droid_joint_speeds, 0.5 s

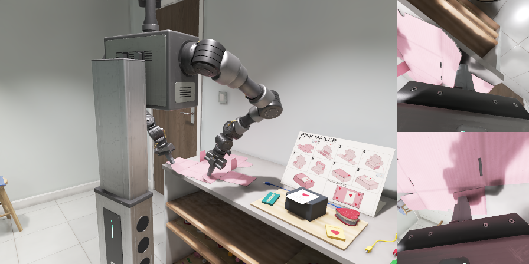R joints 63 23 -120 94 -29 -17 -30, 390 -79 30, 0 39 -92, 0 -92 -39, 0. L joints 56 40 -121 108 -7 -40 128, 388 180 36, 33 -33 -89, -1 94 -35, 0. Torso joints 922. Base. Camera -690 -746 542, 80 55 -22, 57 -82 2

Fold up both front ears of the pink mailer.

[-0.03, -0.03, 0.00, -0.07, 0.02, 0.02, -0.02, 1.00, 0.17, -0.14, 0.05, 0.02, -0.40, 0.18, 0.38, 1.00, 0.002, 0.000, 0.000, 0.000]
